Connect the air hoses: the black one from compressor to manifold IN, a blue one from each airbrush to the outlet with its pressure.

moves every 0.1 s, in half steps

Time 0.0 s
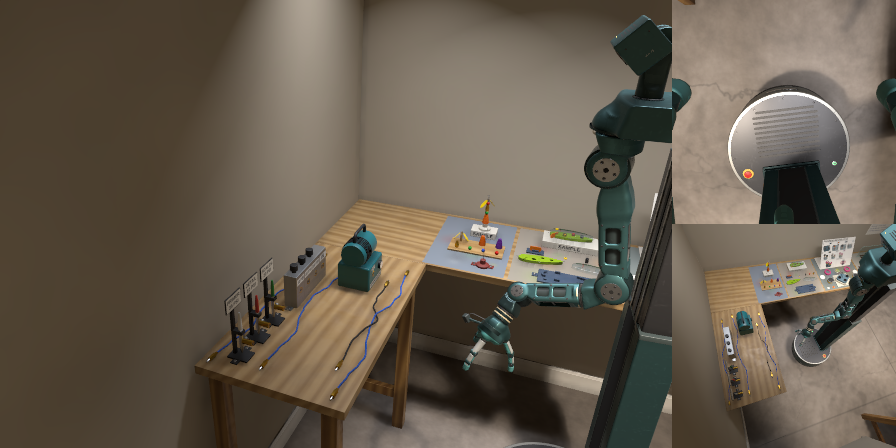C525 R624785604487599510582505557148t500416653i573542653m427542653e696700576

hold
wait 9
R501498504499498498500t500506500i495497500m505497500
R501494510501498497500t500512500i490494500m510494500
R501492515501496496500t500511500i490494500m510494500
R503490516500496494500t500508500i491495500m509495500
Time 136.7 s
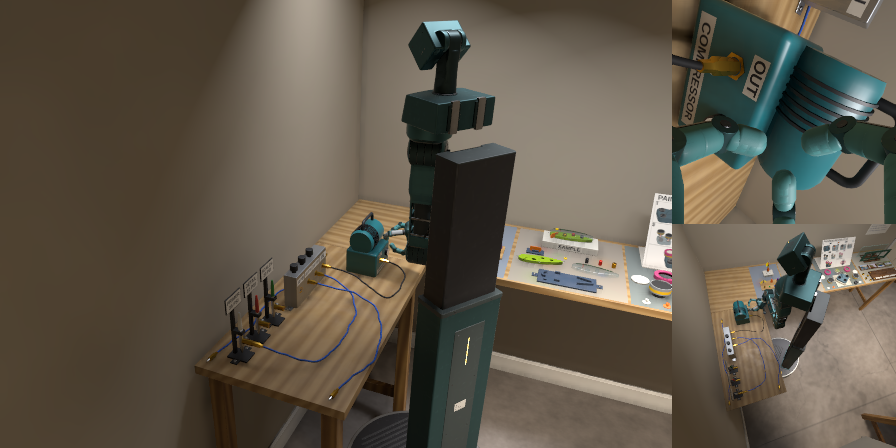C525 R556740723420547537460412525030t500477637i520512637m479512636e574710645

R516498554535470460500
R518500553536468464500
R516504554535466467500
R516506552535462467500
R513508550534460469500
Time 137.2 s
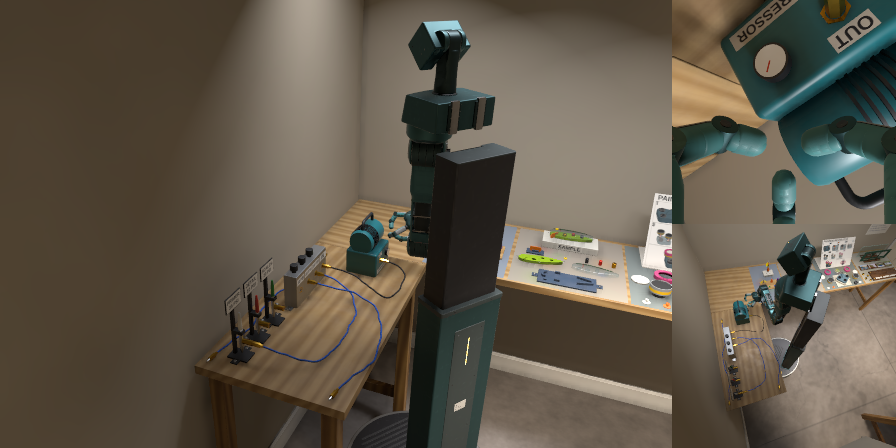C525 R561741737427561530432429480030t500477637i520512637m479512636e575708654

R511508549532458470500
R508510548528454471500
R504510547524452471500
R499512545519450470500
R492514543512450468500
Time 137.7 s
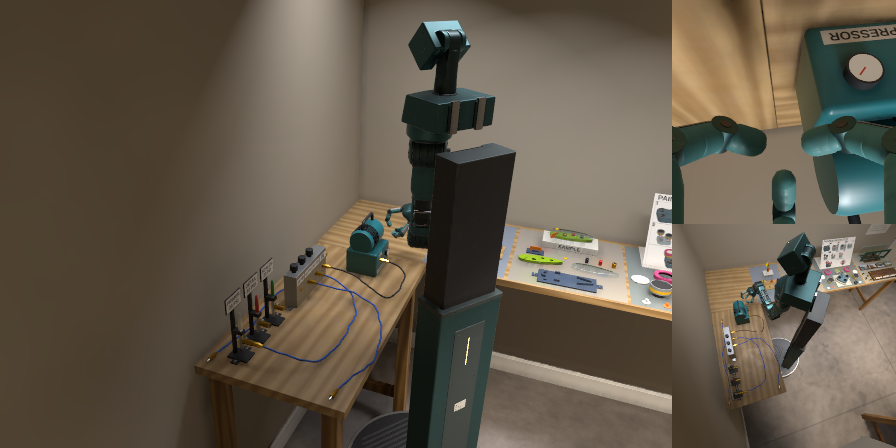C525 R562744750435574516436458436030t500477637i520512637m479512636e577706666

R483516542505450466500
R473518537494454464500
R466518531486456460500
R462522524480462460500
R462528518474468462500
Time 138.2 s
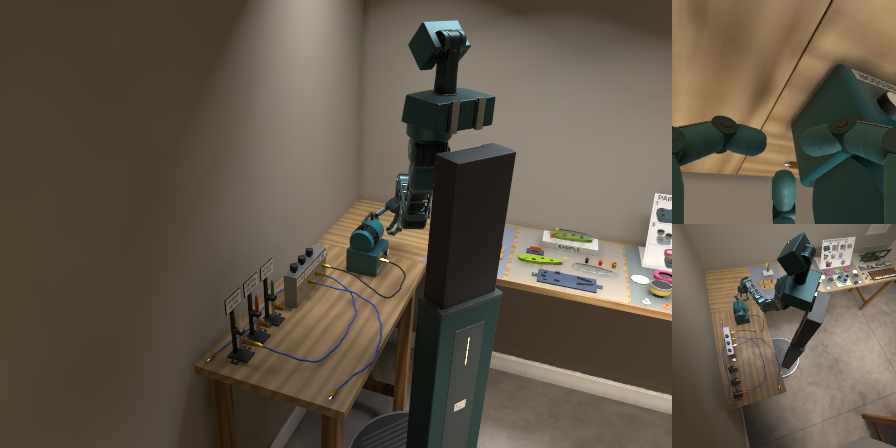C525 R556750758463592486457470415030t500477637i520512637m479512636e571696685

R465534508476476466500
R470540498480484473500
R479548488488490483500
R487548486493496492500
R493542486
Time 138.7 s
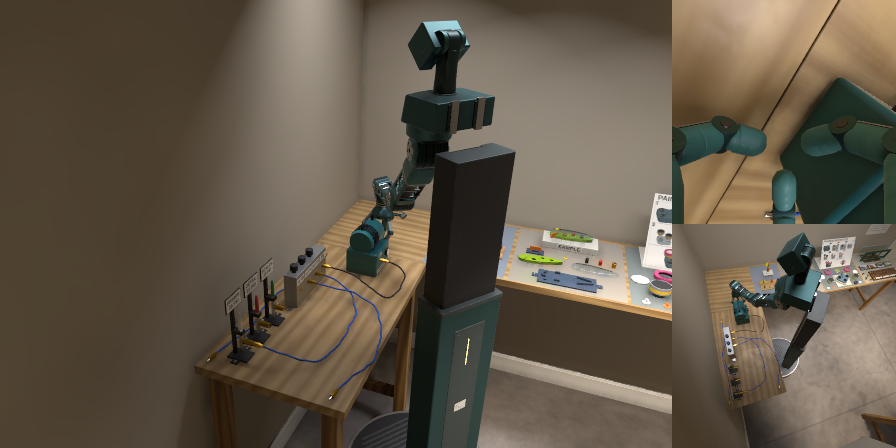C525 R550761757486593467462464415030t500477637i520512637m479512636e562686698

R496532489
R500518494503500501500
R499506498
hold
hold
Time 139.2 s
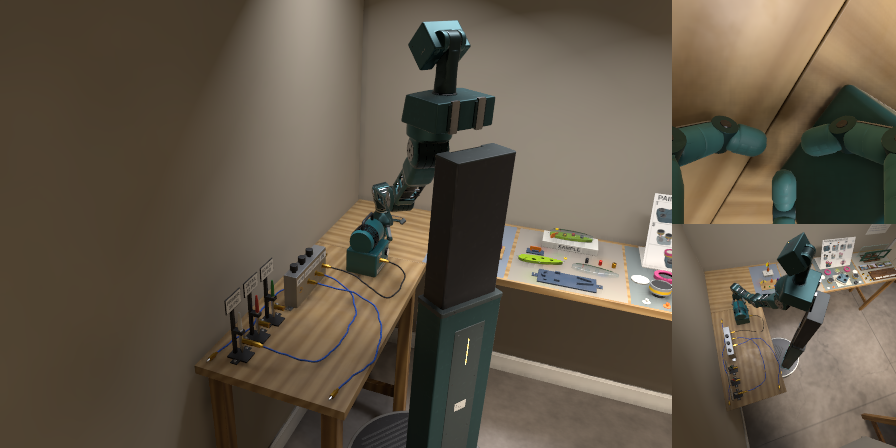C525 R549766756485593468462465414030t500477637i520512637m479512636e562687697

R497500492
R492500484
R486500479500496500500
R485500480500492500500
R481498481500488500500
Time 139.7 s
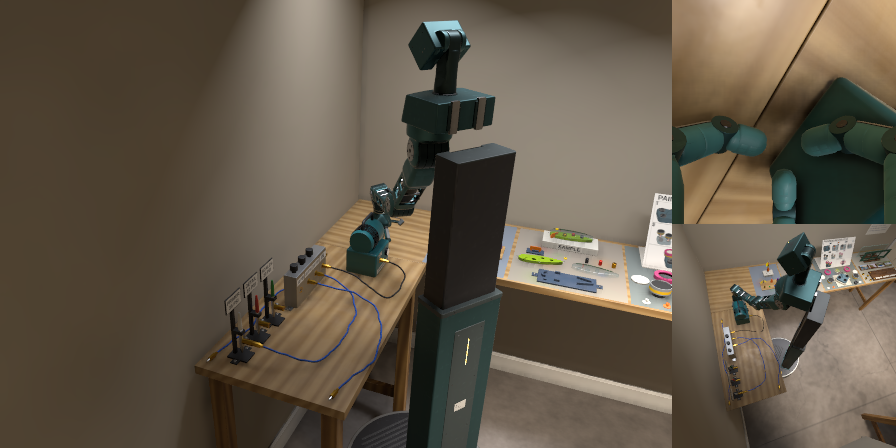C525 R547766753486594468464465413029t500477637i520512637m481511635e561690693

R479500476498486501500m499500501
R476502468498484501500
R476502460499484498500m496502503
R474502450499484498500m494503503
R480502443m493504503
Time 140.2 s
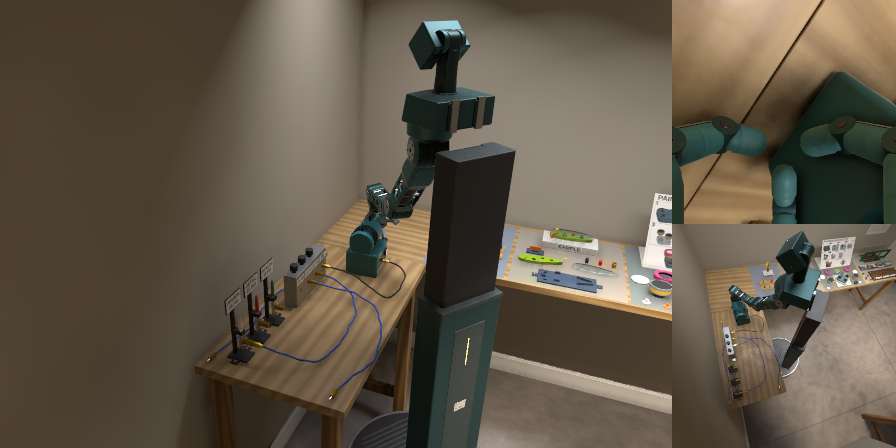C525 R543765751488593466472464411026t500477637i519511636m483510636e559692690

R487504437
R494504432i503502501m494503502
R497506429500500500500i505503502m494503502
R500506428500504500500
R499508429499506503500i507504503
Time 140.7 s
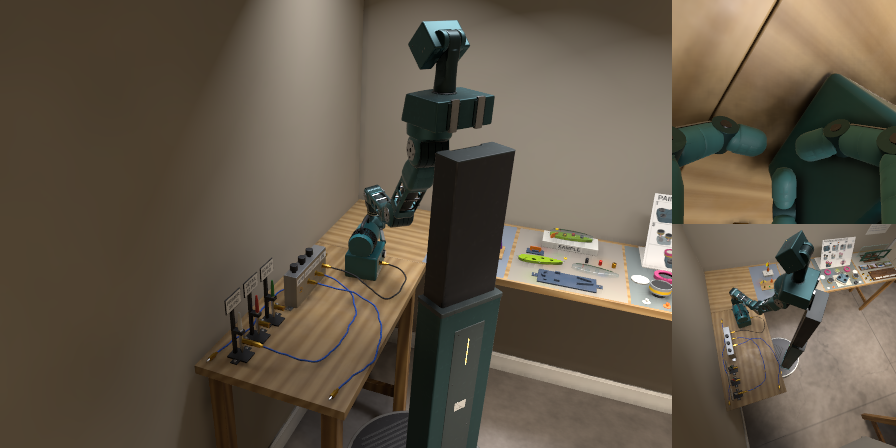C525 R542765745488594467470465411026t500477637i516509634m481511636e560697683

R498506433500508500500i508504504
R496510434500510500500i509505504m494503502
R494508441500508500500i509505505
R491508448500504500500i510506505
R489506455i511506505
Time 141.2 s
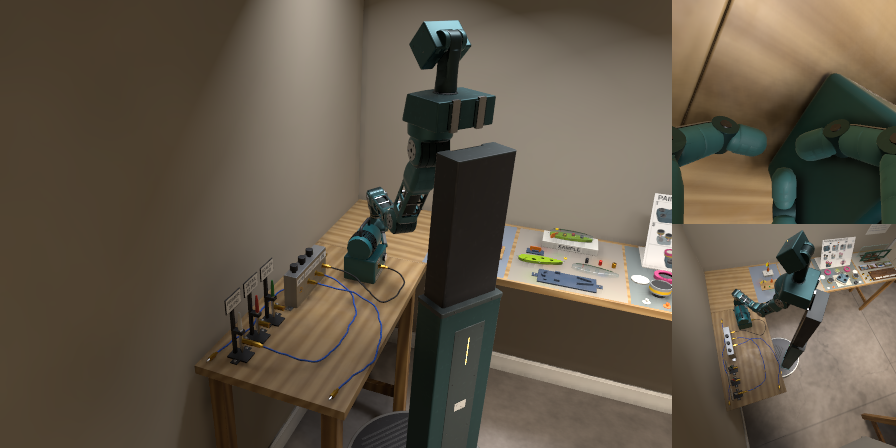C525 R543765740486593467464464414026t500477637i516509635m481511636e561700678

Ri512507505m493504503
hold
Ri513507505
hold
Ri514508505
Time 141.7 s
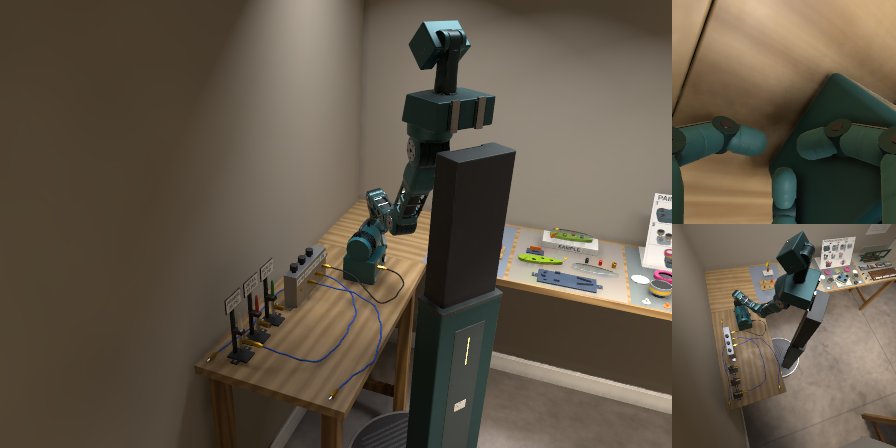C525 R542765738486593467464464414026t500477637i517510635m481511636e561700677

Ri514508505m492505503
Ri515508505m491505504
hold
Ri514508505
Rm491505503
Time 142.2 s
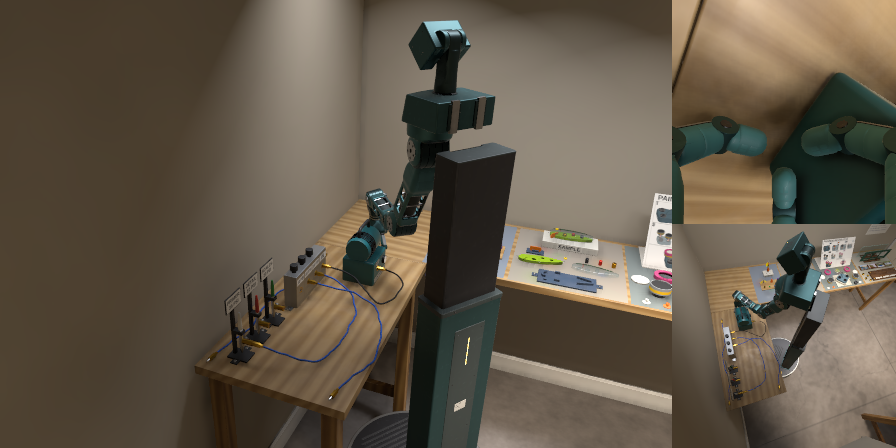C525 R542765737486593467464464414030t500477637i521512637m480511637e561701676

hold
hold
Ri509505502
hold
Ri506504502m495503502
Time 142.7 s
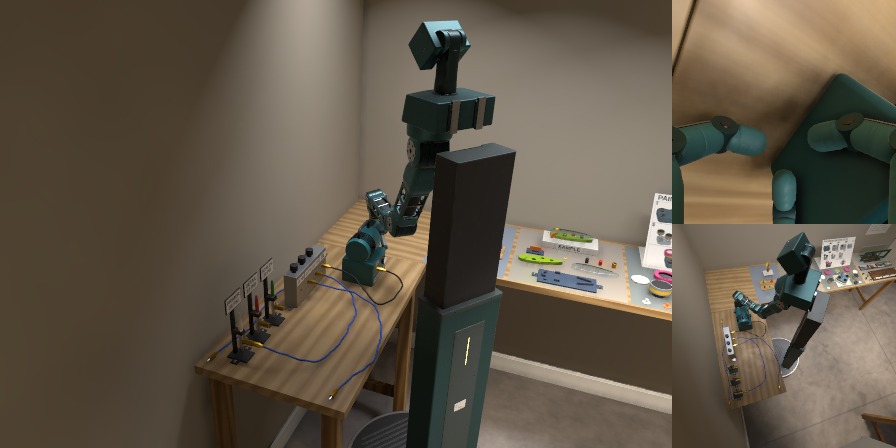C525 R542765736486593467464464414035t500477637i525514639m478513637e561701676

Ri505503501
Ri503502501
Ri502501501m497502502
Ri501501500m497502501
Ri501500500m498501501
